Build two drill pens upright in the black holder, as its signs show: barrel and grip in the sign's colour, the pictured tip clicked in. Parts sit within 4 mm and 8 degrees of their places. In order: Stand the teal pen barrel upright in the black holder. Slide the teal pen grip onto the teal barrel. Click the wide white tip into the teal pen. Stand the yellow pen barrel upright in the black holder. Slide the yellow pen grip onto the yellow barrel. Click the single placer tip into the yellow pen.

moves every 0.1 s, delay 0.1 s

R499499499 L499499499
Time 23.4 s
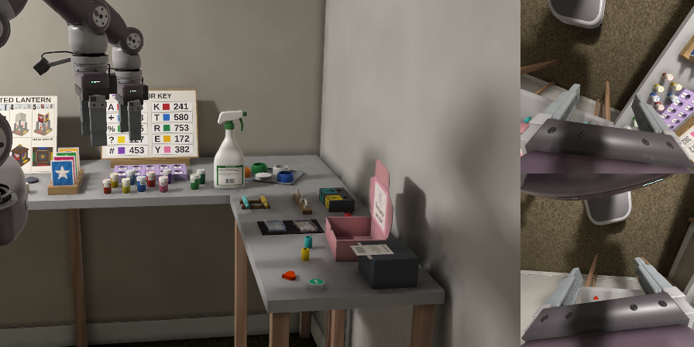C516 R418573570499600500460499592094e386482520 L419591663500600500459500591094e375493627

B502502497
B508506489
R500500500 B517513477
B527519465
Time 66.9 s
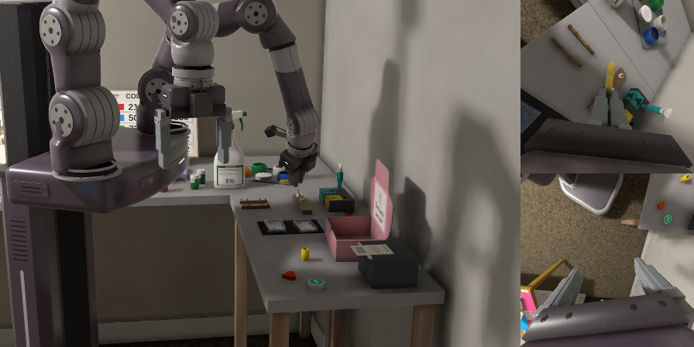C516 R472573527500600501590500543094e423481559 L525625683498582557567459562008e496515651

L518492502496487485500
L518492502497487486500
L517492503497487486500
L517492503496487486500
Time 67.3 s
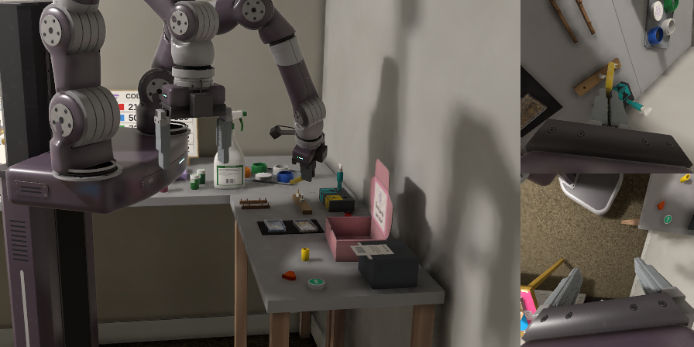C516 R472573527500600501590500543094e423481559 L533622684505585553543450575008e495513653

L516492502496487486500
L515492502496487486500
L514492503496487486500
L514492503497487486500
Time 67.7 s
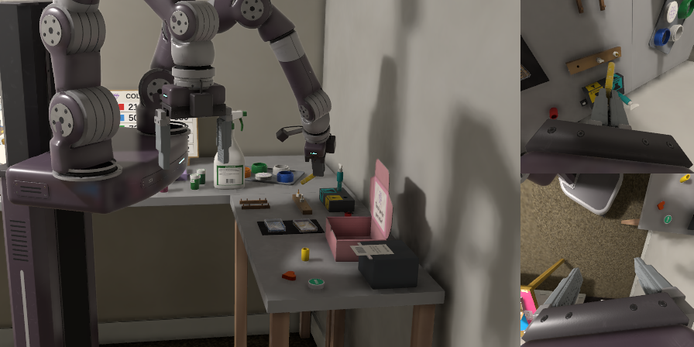C516 R472573527500600501590500543094e423481559 L541618685514586550513449585008e493512655

L514493503497487485500
L513493503496487485500
L512493503496487486500
L511493502496487486500
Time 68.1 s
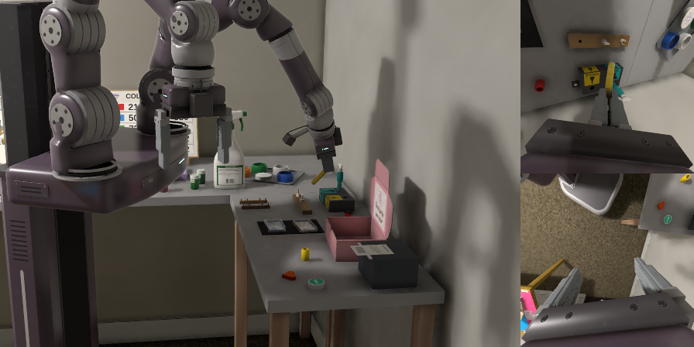C516 R472573527500600501590500543094e423481559 L546616687522584549489452587008e491513656

L511494502497487486500e498502500
L511494502497487486500e499502500
L510495502496487486500
L509495502496487486500
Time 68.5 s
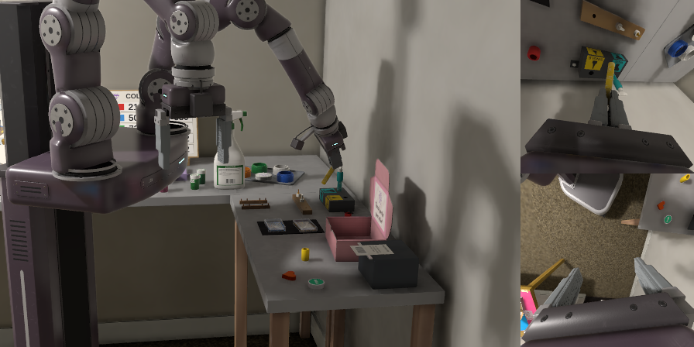C516 R472573527500600501590500543094e422481559 L552614688529582550463461584008e490513656

L509496502497487486500
L509497501497487485500
L509499500496487485500
L508500500496487486500
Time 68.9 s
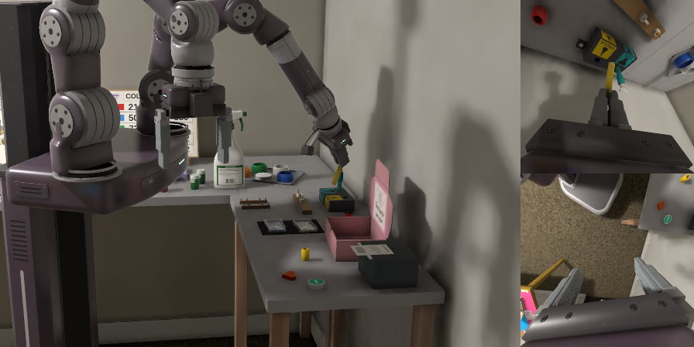C516 R472573527500600501590500543094e422482559 L556612689537577553438478575008e488518655

L507502500496487487500
L504504500497489488500
L501505501498491490500
L498505501498494492500
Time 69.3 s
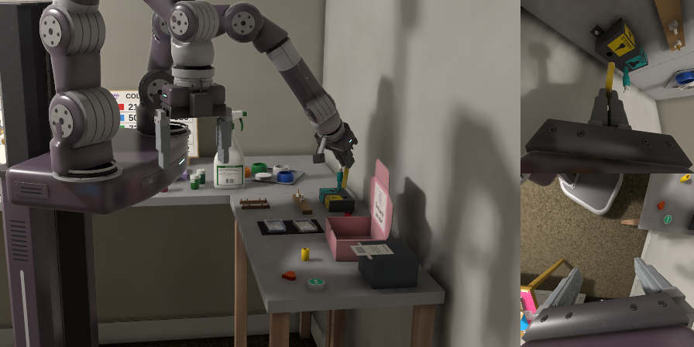C516 R472573527500600501590500543094e422482559 L559614689540573556424492565008e488521655

L497504501499496495500
L498502500
L498501500500499499500
hold
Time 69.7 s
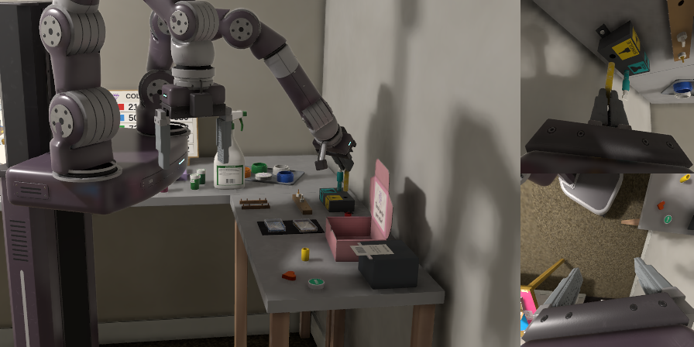C516 R472573527500600501590500543094e422482559 L559616689542570558420500559008e487524654

hold
hold
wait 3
L500503500
L500507501
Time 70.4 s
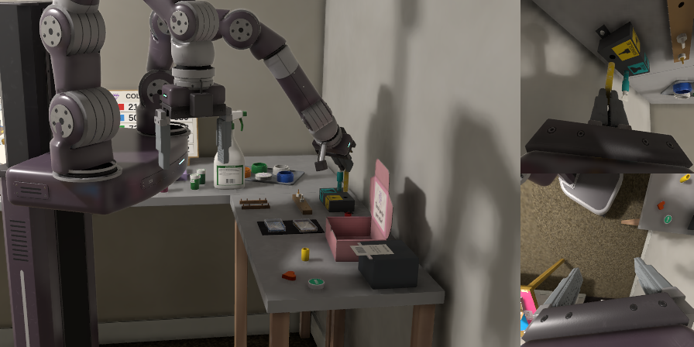C516 R472573527500600501590500543094e422482559 L559617689542570558419500559008e488525654

L500509501
L499510500
L499509500
L499509500
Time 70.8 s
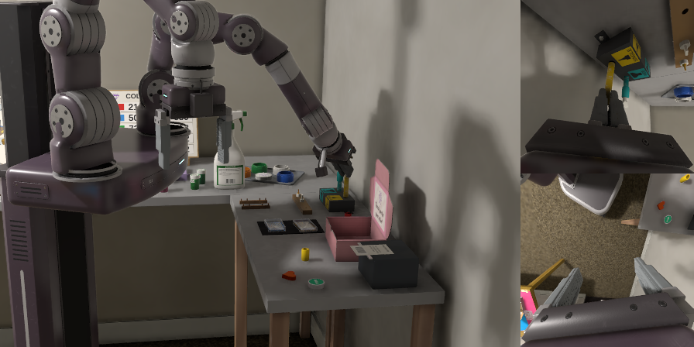C516 R472573527500600501590500543094e422482559 L559620689542570558419500559008e489527654

L499512500
L499514500
L499511500
L499507500
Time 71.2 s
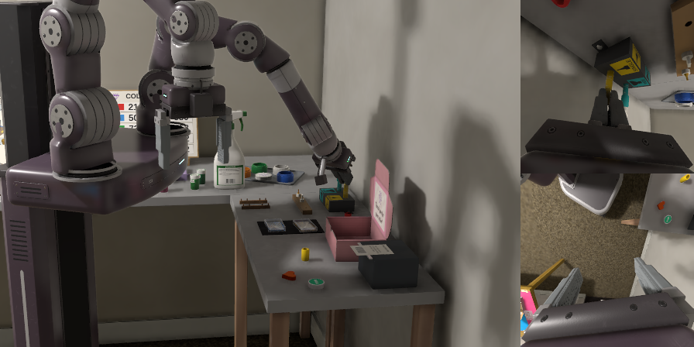C516 R472573527500600501590500543094e422482559 L559626689542570558419500559008e490531654

L499503500
L499501500
hold
hold
L499500500500499500535
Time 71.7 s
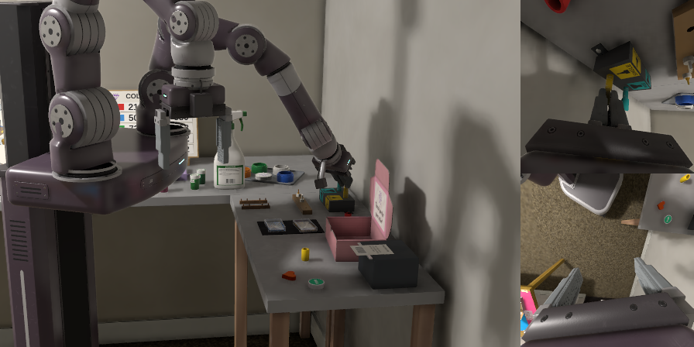C516 R472573527500600501590500543094e422482559 L559627689542570558419500559008e491533654

hold
hold
hold
L498496499
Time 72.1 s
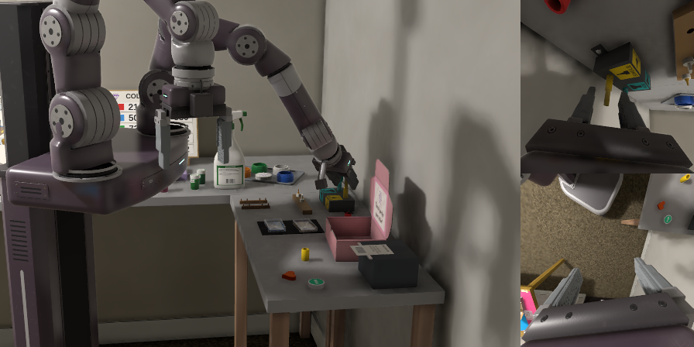C516 R472573527500600501590500543094e422482559 L559628689542570558419500558043e491533654

L496492497
L493486492499501501500
L489480485498503503500
L483482475497506505500
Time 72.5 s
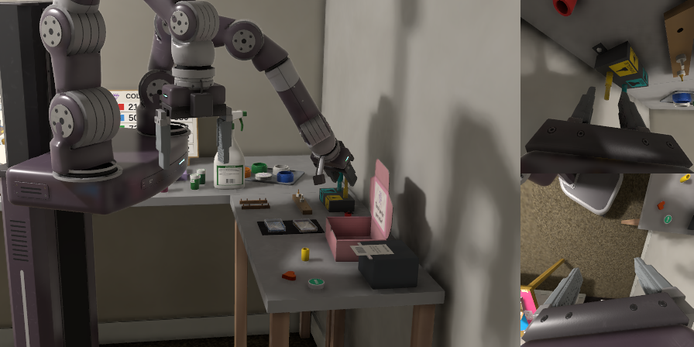C516 R472573527500600501590500543094e422482559 L557624687542571557420500559043e489530653

L476490463495510509500
L472498455493512511500
L471504451493512512500
Re501500500 L472508449493512513500e499483484
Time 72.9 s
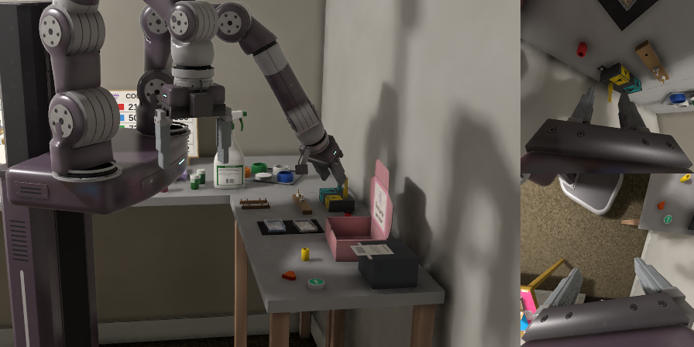C516 R472573527500600501590500543094e422482559 L547620670540580545429496571043e483520649

Re500500501 L474509448493513513500e503484482
L476508446492513513500
L477508446492513513500
L479508445492513513500
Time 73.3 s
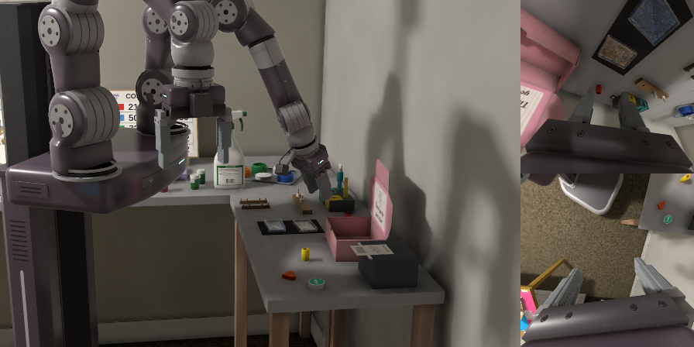C516 R472573527500600501590500543094e422482559 L536624645530591528447492584043e483513640

L481508444492513513500
L483508444492513513500
L486508443492513512500
L488507445492512512500
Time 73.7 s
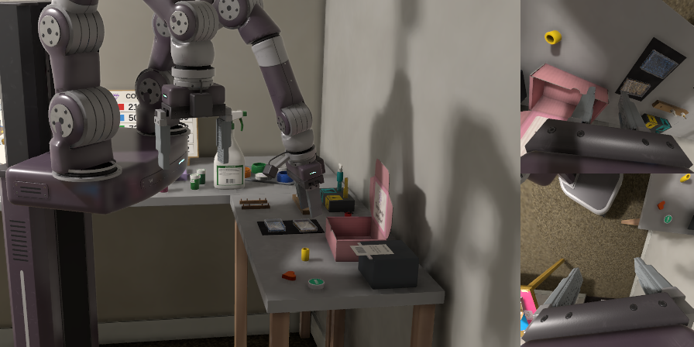C516 R472573527500600501590500543094e422482559 L530627624519597515463493592043e486512632

L490506450493511511500
L492505458494510509500
L494505466494508508500
L495505475495506506500
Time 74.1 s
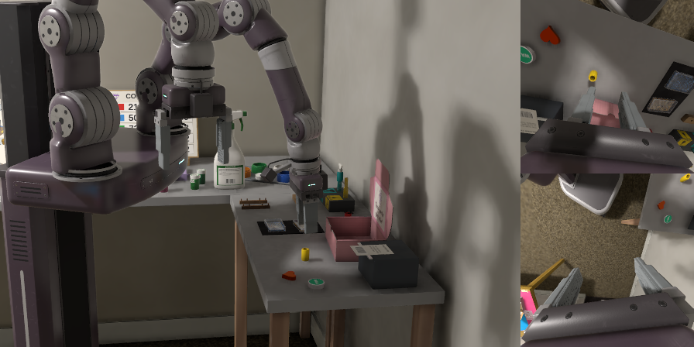C516 R472573527500600501590500543094e422482559 L527630604507600505478497597043e490514622

L496506483497505504500
L498506489498503503500
L499505495498502502500
L499503499
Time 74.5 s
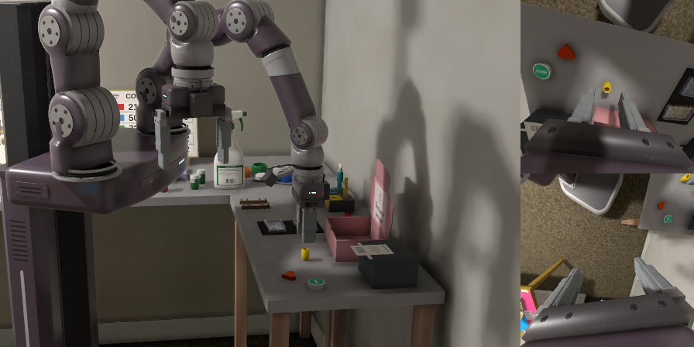C516 R472573527500600501590500543094e422482559 L526633597501600501484499599043e492518619

L499502501
hold
hold
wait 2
L499503501
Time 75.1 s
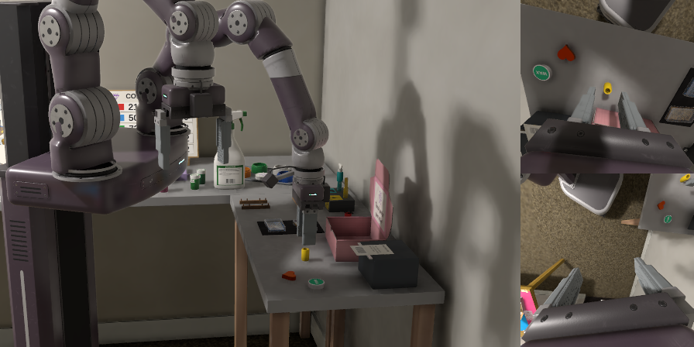C516 R472573527500600501590500543094e422482559 L526633597501600500484500599043e493519619

L499508501
L499514501
L499517501
L499516501499500500500
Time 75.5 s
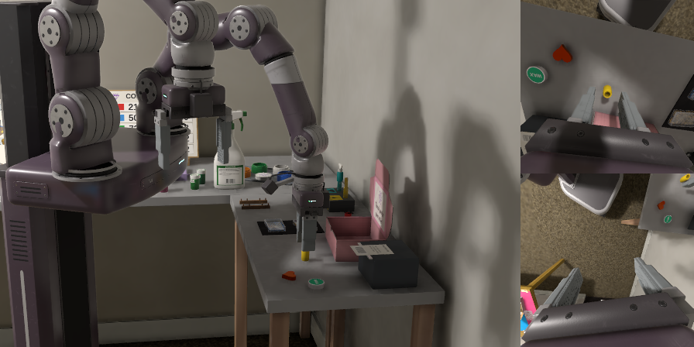C516 R472573527500600501590500543094e422482559 L526639597500600500484500599043e495523618

L499513501
L499509501
L500505501500500500500
L500502500
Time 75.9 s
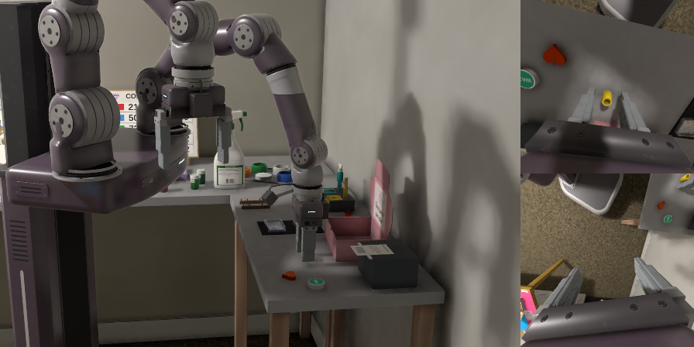C516 R472573527500600501590500543094e422482559 L526643597500600499484501599043e496526617

hold
hold
L499499501
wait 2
L499499501500500500460
L499499501500500500460
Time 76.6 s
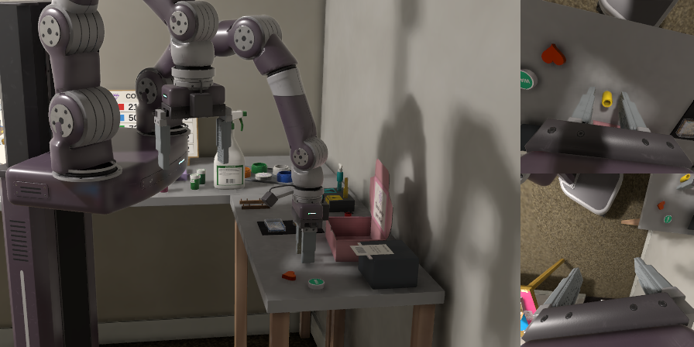C516 R472573527500600501590500543094e422482559 L526644597500600500484500599043e496526617

L500499500500500500460
L500500500
hold
hold
